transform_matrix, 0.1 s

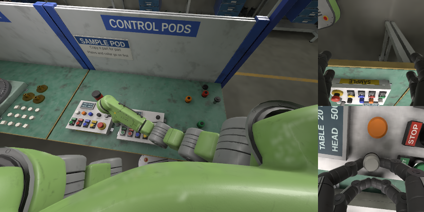R 389 195 61, 0 -2 -100, -99 14 0, 19, tips 18 -16 144, 18 19 144, -18 5 141, -18 -5 141. L 148 575 124, 31 -9 -94, 28 96 0, 126, tips 18 74 147, 18 -74 147, -18 -74 147, -18 74 147. Base. Head -10 62. Camera 90 -9 778, 46 -8 -88, -18 -98 0
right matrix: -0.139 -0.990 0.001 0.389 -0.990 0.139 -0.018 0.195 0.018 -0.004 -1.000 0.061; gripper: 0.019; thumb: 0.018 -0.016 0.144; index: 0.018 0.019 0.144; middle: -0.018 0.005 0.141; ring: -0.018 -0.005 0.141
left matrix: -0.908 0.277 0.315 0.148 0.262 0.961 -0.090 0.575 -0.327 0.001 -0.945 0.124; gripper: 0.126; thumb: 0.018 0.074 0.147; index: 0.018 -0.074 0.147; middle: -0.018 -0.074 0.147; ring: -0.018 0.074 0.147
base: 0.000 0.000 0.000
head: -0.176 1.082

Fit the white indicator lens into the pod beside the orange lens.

right matrix: -0.137 -0.990 -0.012 0.386 -0.990 0.137 -0.019 0.189 0.020 0.009 -1.000 0.043; gripper: 0.004; thumb: 0.018 0.008 0.133; index: 0.018 -0.017 0.126; middle: -0.018 -0.018 0.127; ring: -0.018 0.018 0.127
left matrix: -0.909 0.277 0.312 0.150 0.262 0.961 -0.091 0.576 -0.325 -0.001 -0.946 0.124
